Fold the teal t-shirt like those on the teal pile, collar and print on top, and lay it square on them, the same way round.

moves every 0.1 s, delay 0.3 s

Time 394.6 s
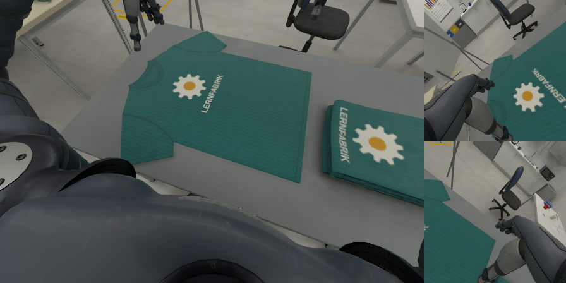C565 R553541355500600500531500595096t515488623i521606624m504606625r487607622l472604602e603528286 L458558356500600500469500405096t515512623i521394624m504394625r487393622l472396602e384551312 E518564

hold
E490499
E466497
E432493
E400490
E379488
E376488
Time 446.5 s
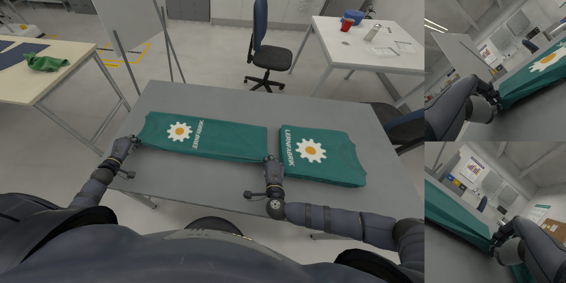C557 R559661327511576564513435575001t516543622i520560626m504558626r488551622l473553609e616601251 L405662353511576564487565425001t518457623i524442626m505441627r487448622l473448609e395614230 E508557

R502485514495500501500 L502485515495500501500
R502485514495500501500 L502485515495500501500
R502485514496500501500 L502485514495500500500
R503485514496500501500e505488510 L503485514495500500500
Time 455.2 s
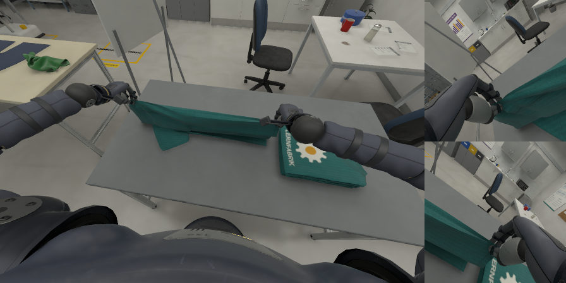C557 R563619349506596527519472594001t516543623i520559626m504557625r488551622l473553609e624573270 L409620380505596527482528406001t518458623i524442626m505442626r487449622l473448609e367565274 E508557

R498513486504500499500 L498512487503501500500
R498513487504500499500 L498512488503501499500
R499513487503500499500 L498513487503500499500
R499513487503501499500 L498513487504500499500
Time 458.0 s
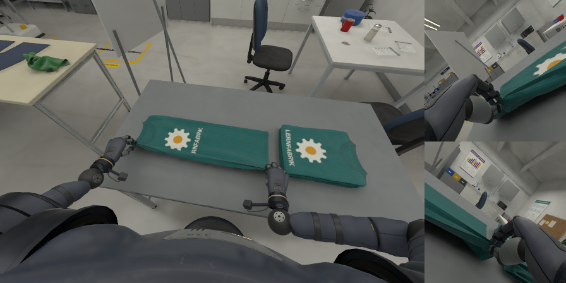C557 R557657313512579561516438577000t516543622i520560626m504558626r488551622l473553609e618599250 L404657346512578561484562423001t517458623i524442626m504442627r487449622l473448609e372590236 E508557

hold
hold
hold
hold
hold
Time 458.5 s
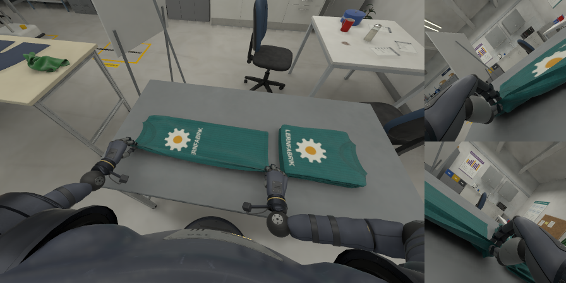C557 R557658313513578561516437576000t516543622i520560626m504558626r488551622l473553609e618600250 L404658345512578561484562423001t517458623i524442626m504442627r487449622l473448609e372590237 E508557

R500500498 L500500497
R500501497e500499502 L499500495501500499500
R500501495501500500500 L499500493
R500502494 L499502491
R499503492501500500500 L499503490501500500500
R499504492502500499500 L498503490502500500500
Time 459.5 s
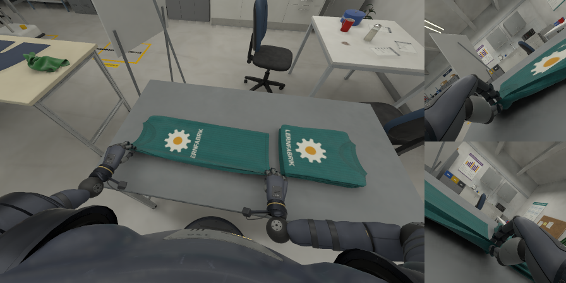C557 R557660309513576563515435575000t516543622i520560626m504558626r488551622l473553609e617601248 L403660339513576563485565425001t517458623i524442626m504442627r487449622l473448609e371588235 E508557

R500506496 L500506496
R501505498501500499500 L499505497501500500500
L499502498
R500501500
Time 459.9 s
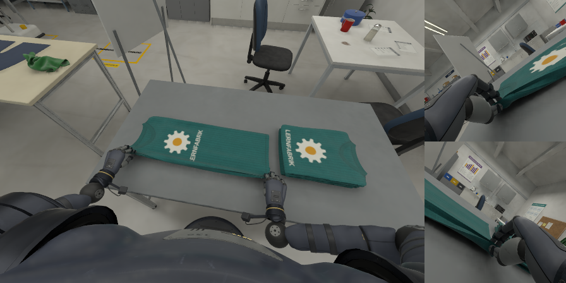C557 R556663307512575565515433573000t516543622i520560626m504558626r488551622l473553609e616603247 L403663337513575565486567427001t517458623i524442626m504442627r487449622l473448609e372589234 E508557

hold
L500500500
hold
hold
R499500500t503525487 L501500500t502472486
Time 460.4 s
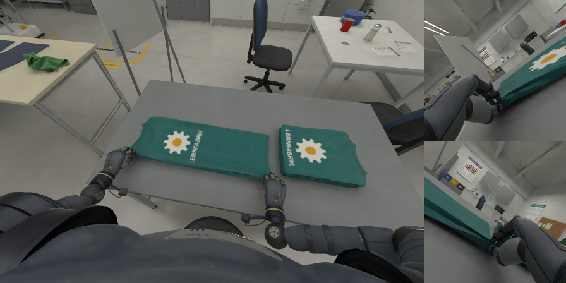C557 R557664306513574566514433573000t516543622i520560626m504558626r488551622l473553609e615604247 L403664336513574566485567427001t517458623i524442626m504442627r487449622l473448609e372589235 E508557

Rt502518492i500484494m500493497r500502500l500502500 Lt501480491i496514495m500509496r500498500l499498500
R499499500t500502499i500494498m500499499r500507500l500506500 L502499500t499497498i497504498m500502498r500493500l500495500
R498498500t499492502i500499499m500502499r500507499 L502499499t498507501i498500499m500499499r500493500l499492500
Rt499484502i500506499m501507499r500510500l500508500 L501498499t499514501i500493499m501492499r501490500l500488500
R499498499t499489502i501503500m501504500r500505500 L500498499t499510501i500496500m501496499r500495500l500494500
R500498498t500487500i500509500m500509500r500509500l500509500 L500498498t499513500i500490500m500491499r500492499l500490500
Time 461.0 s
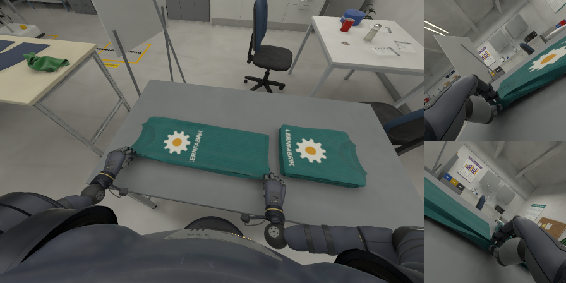C557 R556664307513574566514433573002t516542623i521559626m504559626r488556622l473557609e615604247 L403664336513574566485567427002t516459623i521442626m504442626r487445622l472444609e372590234 E508557

R500498497t500497500i500503500m500503500r500504500l500506500 L500498497t500504500i500496500m500497500l500495500
R499498495t500495500i500506500m500505500r500507500l500508500 L499497496t500505500i500494500m500494500r500492500l500493500
R499497493t500498500m500503500 L499496494
R499495491499500501500 L499495491499500500500m500498500
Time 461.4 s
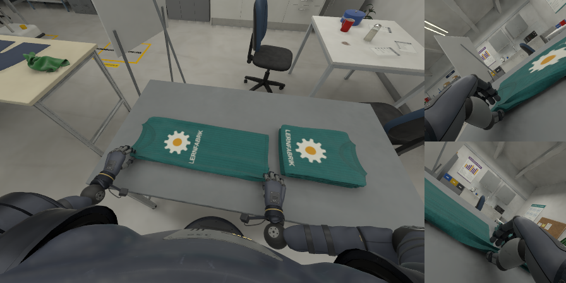C557 R556663306513574566514433573021t515528625i521564626m504565625r488564622l472564609e615604247 L404663336513574566485567427021t515472624i521436625m504436625r487437622l472434609e372589234 E508557

R499493489498500501500t500498500i500502500m500502500r500502500l500502500e504497499 L499493489498500500500t500502500i500498500m500498500r500498500l500498500
R498490487496500500500e505495499 L498491487496500500500i500499500
R498487487494500500500t500497500i500503500m500503500r500503500l500503500 L498488486493500501500t500503500i500497500m500497500r500497500l500497500
R498483488491500502500 L498483488491500502500i500498500e493475488
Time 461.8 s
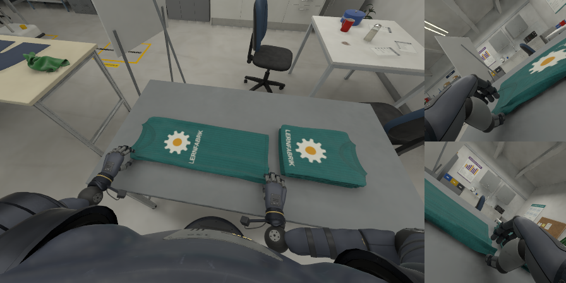C557 R555662303513575565515434573031t515524625i521570626m504570625r488570622l472572609e616603246 L403661333513574565485567427031t515476624i521430625m504430625r487430622l472428609e371587232 E508557

R499480490489500502500t500497500i500503500m500503500r500503500l500503500 L498480491490500502500t500504500i500496500m500497500r500496500l500496500
R500479495489500502500t500497500m500503500r500503500l500503500 L499479495489499501500e500485480
R500480499489500502500i500502500m500502500r500502500 L499480498489499502500e502490481
R500483500491500501500t500497500i500503500m500503500r500503500l500503500 L500483500491500501500t500503500i500498500m500497500r500498500l500498500e500490490
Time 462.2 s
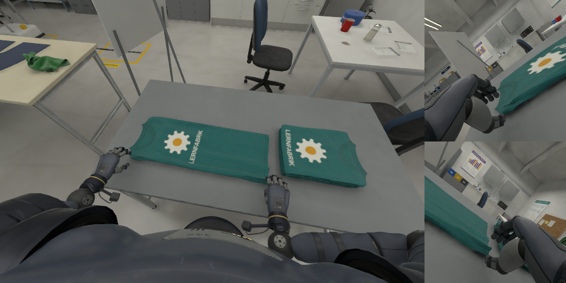C557 R554655297511582556516442580037t515521625i521573626m504573625r487573622l472575609e620599244 L402655327512582557484558420037t515479624i521427625m504427625r487427622l472425610e367575227 E508557

R500487501493500501500 L501487501493501501500i500498500r500498500e497489499
R500491502495500501500 L501491502495500501500e498494501
R500493502496500500500 L500493502495499501500e500498498
R500493502496500500500 L500493501496500500500e502501496
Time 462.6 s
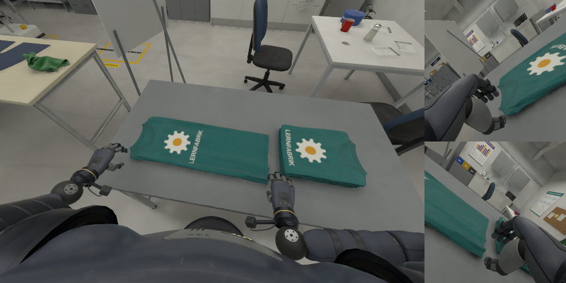C557 R554648296510589545517454587042t514518625i521575626m504576625r487576622l472578609e623595245 L402648326510589545484546413042t515482624i521424625m504425625r487424622l472422610e368572223 E508557

L501495500e501500497
R500498500 Le500500499
hold
hold
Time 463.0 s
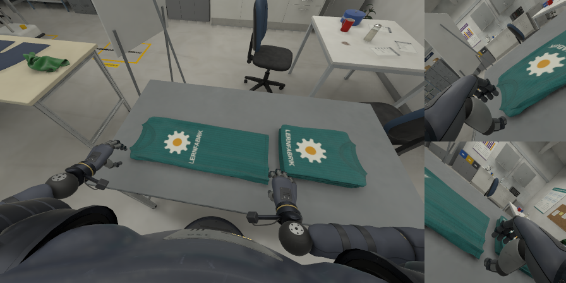C557 R554645296509592539517460590045t514517625i521577626m504577625r487578622l472579609e624592246 L402645326509592539484540410046t514483624i521423625m504423625r487422622l472421610e367570222 E508557

hold
hold
R500501500
hold
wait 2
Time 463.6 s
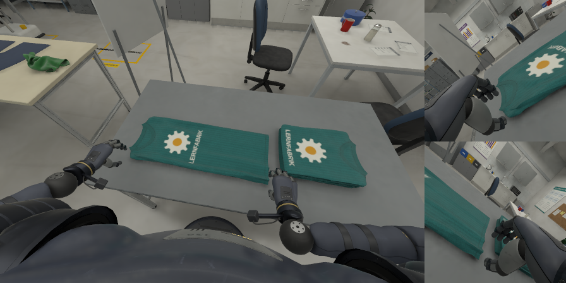C557 R554644296509592538517461590045t514517625i521577626m504577625r487578622l472579609e624592246 L402644326510592538483540410046t514483624i521423625m504423625r487422622l472421610e367570222 E508557

B500500506
B500500521
L499500500 B500500540
R499500500 B500500554
L498500499 B500500559
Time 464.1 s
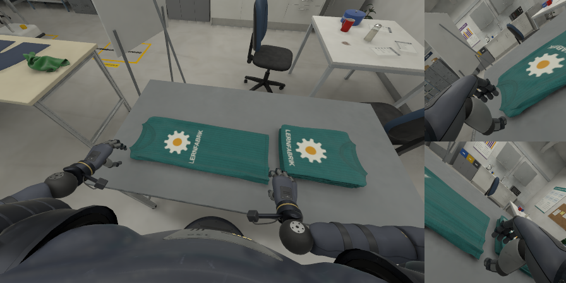C557 R554645296509592538517461590045t514517625i521577626m504577625r487578622l472579609e624592247 L402644326509592538483540410046t514483624i521423625m504423625r487422622l472421610e367570220 E508557

R499500500 L499500499 B500500554
B500500541
B500500523
L502500501
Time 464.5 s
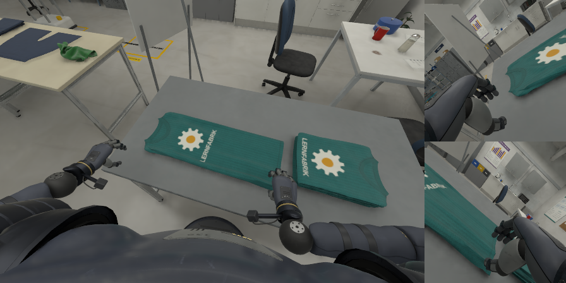C557 R554645296509592538517461590045t514517625i521577626m504577625r487578622l472579609e624592246 L402644326510592538483539410046t514483624i521423625m504423625r487422622l472421610e368570222 E508557

R502500500 L502500501
hold
hold
hold
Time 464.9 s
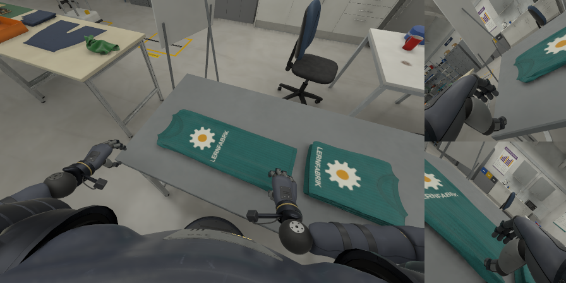C557 R554645297509592538517461590045t514517625i521577626m504577625r487578622l472579609e624592246 L402645326510592539483540410046t514484624i521423625m504423625r487422622l472421610e368570222 E508557

R500498502499499500500 L500497503499497500500e500501501
R499496506498498500500t501499500i500501500m500501500r500501500l500501500 L502496505497494499500i500499500m500499500r500499500l500499500e500503503
R499494510497496501500 L504494507495490499500e496498509
R498492513496495501500t500498500i500501500r500501500l500501500 L504493508493488499500t501501500r500499500l500498500e495497515
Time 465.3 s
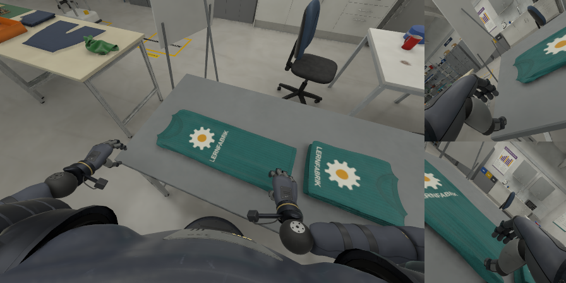C557 R554645297509592538517461591045t514517625i521577626m504577625r487578622l472579609e624592246 L402644326509592538484539410046t514484624i521423625m504423625r487422622l472421610e368570222 E508557

R498491515495494501500 L505491510492486499500e495499518
R497490516494493501500i500501500m500501500r500501500l500501500 L505491511492484499500t500502500i500499500m500499500r500499500e495502521
R497490517494493501500t500499500 L506491510492484499500e497507522
R497491518494493501500t500499500i500501500m500501500r500501500l500502500 L506491510492485499500i500499500m500499500r500499500l501499500e499510523
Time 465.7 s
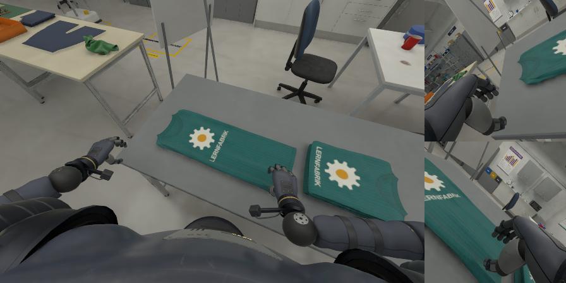C557 R554643300507594534513465593047t515516625i521578626m504578625r487578622l472580609e626589248 L403642329506594533496533406047t515484624i521422625m504422625r487422622l472420610e366570225 E508557

R497491518495492500500t500499500i500501500m500501500r500501500 L506491510492485499500i500499500r500499500
R497492518495492500500t500499500i500502500m500501500r500502500 L506492510493486499500t500501500i500499500m500499500r500498500l500499500
R497492518495492500500t500499500i500501500r500501500 L507493510494486499500i500499500r500499500
R496493518496492501500t500498500i500501500m500501500r500501500l500501500 L507493510494486499500t500502500i500498500m500498500r500499500l500499500
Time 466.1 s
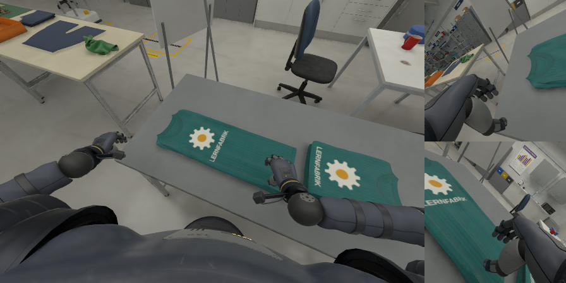C557 R552639307502596526503474596049t515515625i521579626m504579625r487579622l472581609e628582251 L405639333502597523519522404049t515485624i521421625m504421625r487421622l472418610e365572235 E508557

R496493519496492501500 L505493509494487499500t500501500i500499500e501499533
R496494519496491500500i500501500m500501500r500501500 L505493509494488499500t500501500i500499500r500499500l500499500
R495494519496491500500m500501500r500501500l501501500 L506494509495488499500t500501500
R495495518497491500500t500499500i500502500m500501500r500502500 L507495509496489499500i500499500m500499500r500498500l500499500
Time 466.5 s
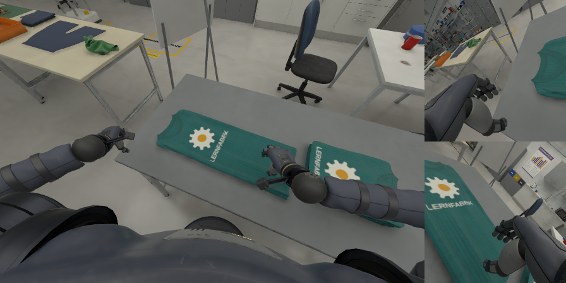C557 R551636314500598520492480598051t515514625i521580626m504580625r487581622l472583609e629577255 L408636336500599513539512409052t515486624i521420625m504420625r487419622l472417610e364572249 E508557

R495496519497491500500m500501500r500501500 L508496508496490499500t500501500
R495497519497490499500t500499500m500501500r500501500l500501500 L508497508497490499500t500501500i500498500l500499500
R495497519497490499500m500501500e497489515 L508497508497490500500t500501500i500499500
R495498519498491500500t500499500i500501500m500501500r500501500l500501500e496489515 L508498508498491500500t500502500i500499500m500499500r500499500l500499500
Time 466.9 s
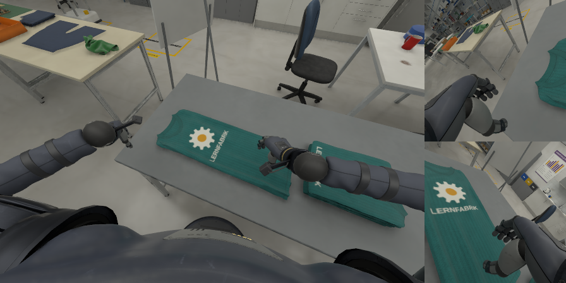C557 R549633322497599514479486597054t515512625i521581626m504581625r487582622l473584609e628573260 L410633340499600505555505416054t515488624i521419625m504419625r487418622l472416610e368580258 E508557

R495498520498491500500m500501500e495491515 L509499507499492500500
R495500520499490499500t500498500m500501500r500501500l500501500 L510500505499492500500i500499500m500499500l500499500
R494500521499489499500m500501500 L516500503499493500500
R494500522499488499500i500501500m500501500r500501500 L522500501500494500500i500499500m500499500r500499500
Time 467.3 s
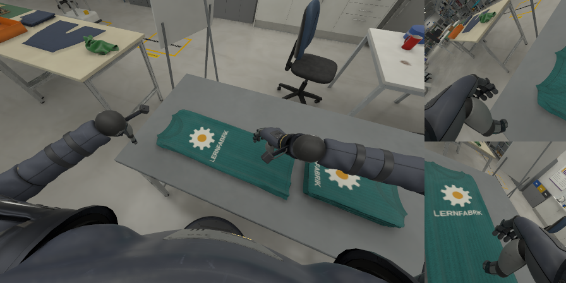C557 R546632331496600509464491593056t515511625i521583626m504582625r487583622l473585609e626569268 L414632343500600501567501426056t515489624i521418625m504418625r487417622l472415610e376593266 E508557

R493500523498487499500 L528500499500494500500
R493501523499487499500m500501500r500501500 L533501497500494500500t500501500i500499500l500499500
R494501520499489499500 L532501496500495500500e522511520
R496500516499491499500 L529501495500496499500e504486529
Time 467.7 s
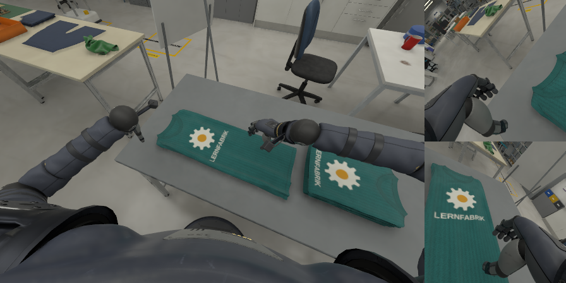C557 R544632339497600506450493587058t515510625i521583626m504583625r487584622l472586609e624566273 L421632344500600500574500432058t515490624i521417625m504417625r487416622l472414610e382599271 E508557

R496500513499492499500 L526500495500497499500e491464538
R495501513500492499500t500499500i500501500r500501500l500501500 L524501494500497500500m500499500r500499500e493455544
R495501515500492499500 L527502494499496500500e502456545
R495501516499491499500 L531502493499496499500e513461544
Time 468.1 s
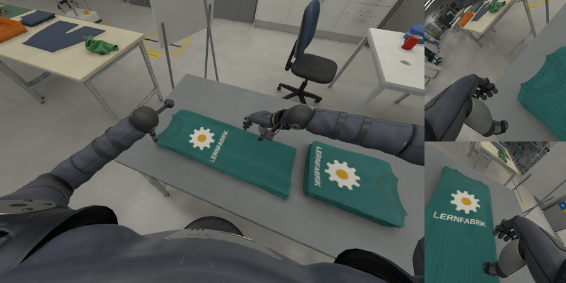C557 R541633348498600503435496576059t515510625i521584626m504584625r487584622l472586609e618562282 L435632343500600500579500439059t515490624i521416625m504416625r487416622l472413610e389598285 E508557

R494501518499490499500m500501500 L537501492499496499500t500501500i500499500e523466544
R493502519499489499500 L542502490499496500500e534470545
R493502520499489499500t500499500i500501500m500501500r500501500l500501500 L544502489500496500500m500499500r500499500l500499500e542474542
R493503519499489499500 L544502489500497500500e544482534
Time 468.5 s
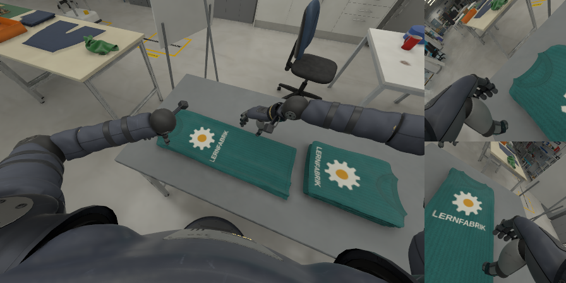C557 R539633355499600502426498567060t515509625i521584626m504584625r487585622l472587609e613561288 L448633340500600500582500443060t515490624i521416625m504416625r487415622l472413610e394582304 E508557

R492504517499490500500m500501500 L541503490499497500500t500501500i500499500e544489526
R492504514500492500500 L538504490499497500500e542493520
R493506512500493500500 L536507490e540499514
R494509513500493499500 L536510491500498499500e538503510
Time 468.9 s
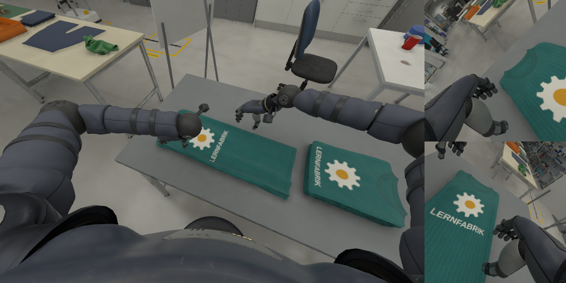C557 R536634362500600500417500556061t515509625i521585626m504585625r487586622l472588609e607563293 L464634336500600501585501447061t515491624i521415625m504415625r487414622l472412609e407575317 E508557

R494513512500494499500t500499500 L535513491m500499500e539505507
R493516512500494500500 L535515491500499500500e541499507
R494519511500495500500 L534518490500499500500e542496506
R494520509501495500500 L534520491e540501502
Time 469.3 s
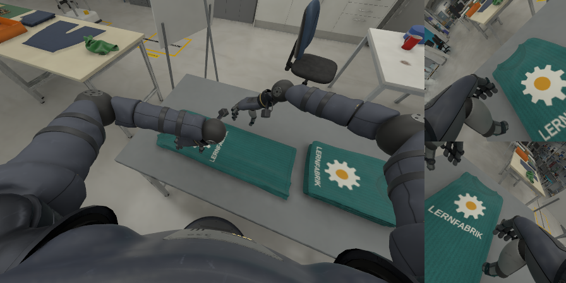C557 R533637368500600499411500546062t515508625i521585626m504586625r487586622l472588609e600567298 L480637332500600500587500450062t515492624i521414625m504415625r487414622l472412610e425574324 E508557

R495520508501496500500i500501500m500501500r500501500l500501500 L531520491500499500500t500501500i500499500r500499500l501499500e535510497
R495518507501497500500 L527519491e530514494
R496516505500498500500 L522515493500499499500e522512494
R497511503500498500500 L516511495l500499500e517509495
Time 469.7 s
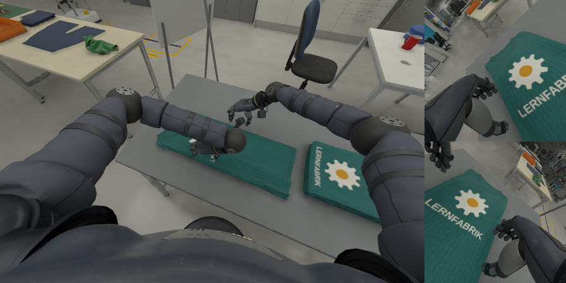C557 R530646373500600500407500538063t515508625i521585626m504586625r487586622l472588609e589575301 L496646328500600500587501452063t515492624i521414625m504414625r487414622l472412610e446575325 E508557

R498507502 L510507497
hold
hold
hold
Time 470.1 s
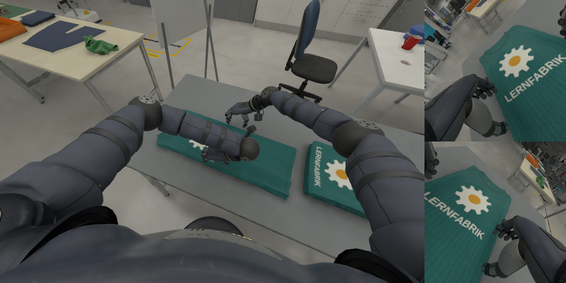C557 R528652375500600500406500535064t515508625i522586626m504586625r487587622l472589609e584578302 L505652325500600500588500453064t515493624i521414625m504414625r487413621l473411609e454579323 E508557

hold
hold
hold
L499499500
hold
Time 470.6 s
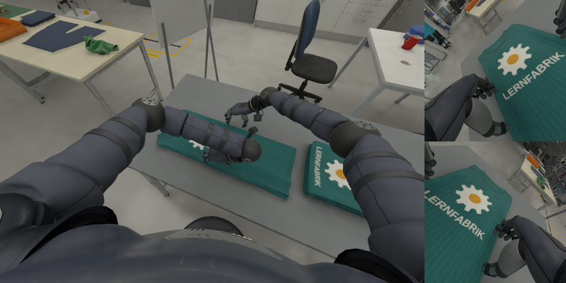C557 R528652375500600500406500535064t515508625i522586626m504586625r487587622l472589609e584579303 L506652325500600500588500453064t515493624i521414625m504414625r487413621l473411609e454579323 E508557

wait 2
R500503499 L500504500
R500509499 L500509500
R500515500 L500515500
R500519501 L500518500
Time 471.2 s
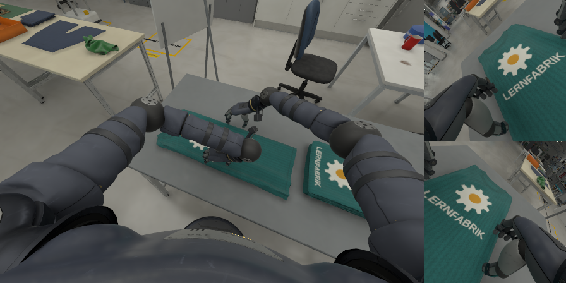C557 R528652375500600500406500535064t515508625i522586626m504586625r487587622l472589609e584579303 L505652325500600500588500453064t515493624i521414625m504414625r487413621l473411609e454579323 E508557

R500519500 L500518499
R499519499 L500517500
R500516500 L500516500
R500515500 L500515499
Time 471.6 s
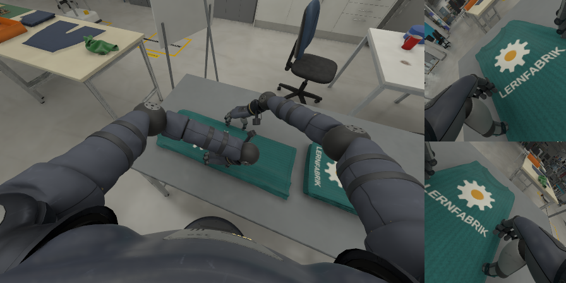C557 R528659375500600500406500535064t515508625i522586626m504586625r487587622l472589609e581582302 L505658325500600500588500453064t515493624i521414625m504414625r487413621l473411609e455582322 E508557

R500512500 L500512500
R500511500 L500510500
R500510499i499501500 L500509500
Lt501500500m500499501
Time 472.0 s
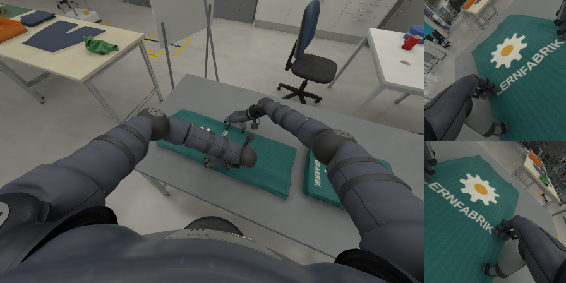C557 R528666375500600500406500535064t515508625i522586626m504586625r487587622l472589609e576586302 L505665325500600500588500453064t515493624i521414625m504414625r487413621l473411609e456586320 E508557

R501508500t501500500m500501501 L500507500i499500500
R501507500 L500505501
R501506500t502501500i500502500
Rm501502501 L500504500m500500501
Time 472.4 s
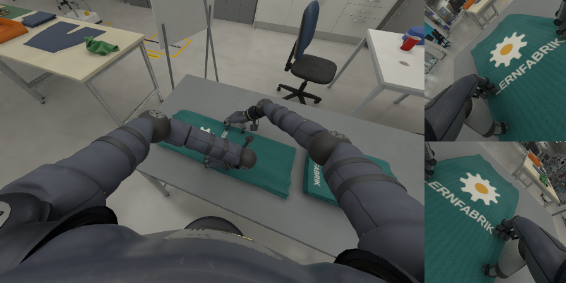C557 R528666376500600501406500535064t514506624i521585625m504586625r487587622l472589609e574587303 L506666326500600501588500453064t515492624i521413625m504413625r487413621l473411609e456587321 E508557

R501505500 Lt501501501
Ri500502500 L500503501
R501504499i500502500m500502501 Lm500500501
Rt501501500m500503501 Lt501502500i500501501
Ri500502500 Lm500499501
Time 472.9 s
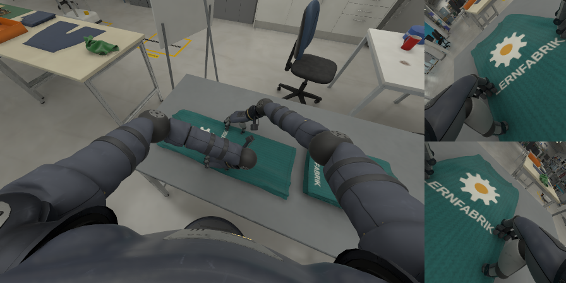C557 R528666376500600500406500535064t515507624i521586625m504586625r487587622l472589609e575587302 L506666326500600501588500452064t515492625i521413625m504414625r487413621l473411609e456587320 E508557

Rt501501500 Lt501499500i500503500m500501500r501506500l500507500
Lt501494500i500505500m500502500
Rt501505500i500499500m500499500r500494500l500494500 Lt501484499i500509499m500505499
R500505500t501512500i500494500m500497500 Lt502473496i500515498m500508499r500502500l500501500
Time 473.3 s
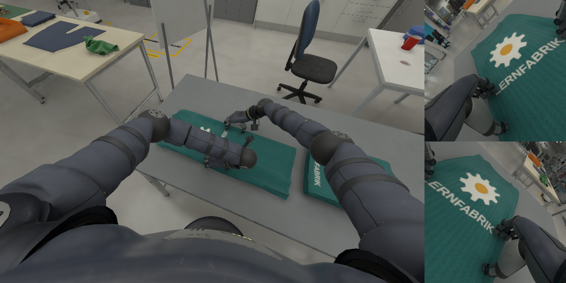C557 R528666376500600501406500535064t515507624i521587625m504587625r487587622l472589609e575587302 L505666326500600501588500453064t514493625i521414626m504414625r487413622l473411609e456587320 E508557

Rt501519499i500490500m500494500 Li500515498m500509499r500504500l500504500
Rm500494500r500497500l500498500 L499503500t501488498i500511499m500509500r500509500l500509500
Rt501514498i500491499m500493499r500495500l500495500 Lt500499500i500505500m500505501r500507500l500507500
R501505499t500506499i500493499m500494500r500493500l500493500 Lt499509502i500497501m500498501r499500500l500499500
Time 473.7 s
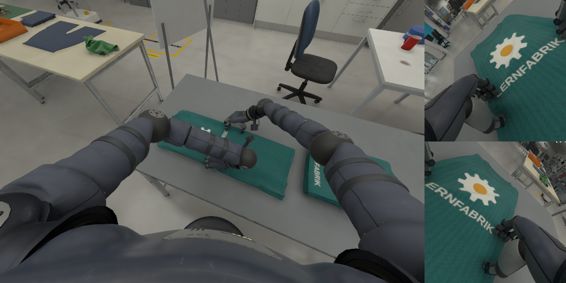C557 R528666376500600500406499535052t516516624i521582626m504584625r487581622l472583609e575587302 L506666326500600501588500453031t516470622i521426624m504422624r488420622l473419609e456587320 E508557

Rt500501500m500495500r500493500l500493500 Lt499517502i500490501m500492501r500493500l500493500
Rt499498500i500497500r500494500l500494500 Lt499519502i500488501m500491501r500491500l500493500
Rt499497501m500497501r500496500 Lt499516501i500489501m500492501r500494500l500494500
R502505500t500496501r500497500l500497500 Lt500512501i500492501m500494501
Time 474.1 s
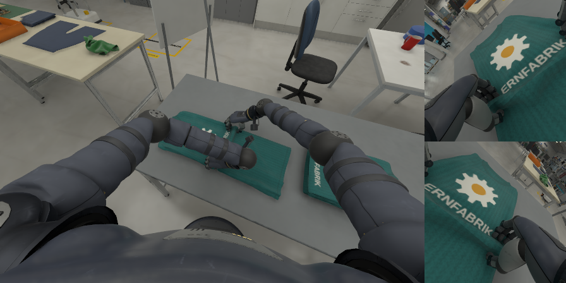C557 R528666376500600500406499535034t516527623i521575625m504577624r487575622l472577609e575587302 L505666326500600501588500453030t516472623i521429624m504426624r487425622l473423609e456587320 E508557

R502506500 Lt500509500i500494500
Li500495500
R503506499t499497501i500500501 Lt500495500i500501500m500500501r500505500l500505500
R503505499t499493501i500503501m500502500r500504500l500504500 Lt501481499i500509500m500504500
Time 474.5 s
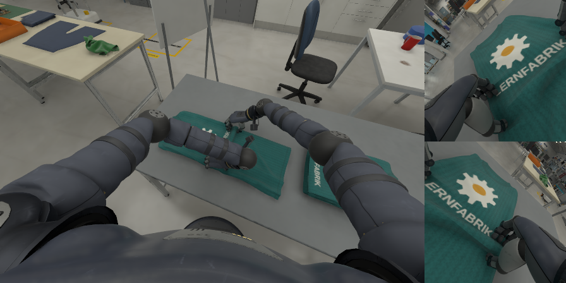C557 R528666376499600500406499535033t516526623i521574625m504574625r487570622l472572609e575587302 L506666326500600501588500453057t515490624i521418626m504417625r487418622l473415609e456587320 E508557

Rt499490501i500505500m500505500r500509500l500509500 Lt502469495i500515498m500507499
Rt500490501i500506500m500505500r500510500l501509500 L500504501t503467492i500518497m500509498r500503500l500502500
Rt500491500i500506500m500505500l501506500 Lt501482495m500509499r500506500l500506500
Rt500491500i500505500 Lt500498501i500506500r500508500l500509500
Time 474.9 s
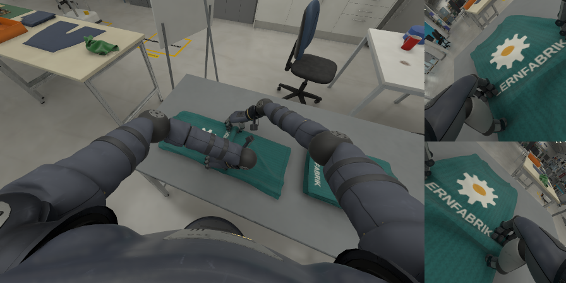C557 R528666376499600500406499535037t515523624i521574625m504575625r487572622l472574609e575587302 L505666326500600501588501453046t515481624i521421626m504419625r487422622l473420609e456587320 E508557

R502504499t500492500m500503501 Lt499507504i500502501r500508500l500508500
Lt499508504m500502502r500506500l500506500
Rt500504500i500499500m500500501r500494500l500495500 L501503500t499507502i500500501m500501501r500503500l500502500
Rt501515499i500494500m500497500 Lt499511502i500495501m500497501r500496500l500496500
